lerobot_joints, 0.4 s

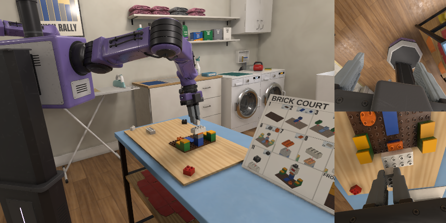R joints 65 115 92 119 54 90 -67, 264 -560 147, -14 -16 -98, 74 -67 1, 15. L joints 153 49 36 102 -23 -102 64, 478 293 387, 0 0 -100, 0 -100 0, 94. Torso joints 817. Camera -642 -679 444, 93 25 -27, 24 -97 -6
{"right_j1.pos": 65.4, "right_j2.pos": 115.0, "right_j3.pos": 91.6, "right_j4.pos": 118.9, "right_j5.pos": 53.8, "right_j6.pos": 90.0, "right_j7.pos": -67.1, "right_grip.pos": 15, "left_j1.pos": 152.7, "left_j2.pos": 49.0, "left_j3.pos": 36.2, "left_j4.pos": 102.4, "left_j5.pos": -23.2, "left_j6.pos": -101.6, "left_j7.pos": 64.4, "left_grip.pos": 100, "t1.pos": 816.8}

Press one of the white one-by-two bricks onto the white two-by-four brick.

{"right_j1.pos": 65.6, "right_j2.pos": 113.3, "right_j3.pos": 89.3, "right_j4.pos": 119.7, "right_j5.pos": 52.8, "right_j6.pos": 88.6, "right_j7.pos": -63.1, "right_grip.pos": 0, "left_j1.pos": 152.8, "left_j2.pos": 49.2, "left_j3.pos": 36.1, "left_j4.pos": 102.4, "left_j5.pos": -23.3, "left_j6.pos": -101.6, "left_j7.pos": 64.4, "left_grip.pos": 100, "t1.pos": 816.8}
